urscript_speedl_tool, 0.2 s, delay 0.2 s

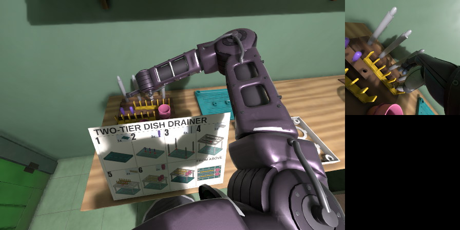R -103 422 456, 10 99 13, -26 -10 96, 30, tips 13 18 104, 20 60 105, 6 61 105, -8 34 55, -18 32 50. Base. Camera 565, 0 78 62, 100 0 0

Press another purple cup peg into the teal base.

speedl(in_tool([0.198, 0.066, 0.041, 0.05, -0.10, -0.44]), a=5)
rq_move(160)
set_thumb([0.000, 0.000, 0.000])
set_index([0.000, 0.000, 0.000])
set_middle([0.000, 0.000, 0.000])
set_ring([0.000, 0.000, 0.000])
set_little([0.000, 0.000, 0.000])
set_base([0.000, 0.000, 0.00])
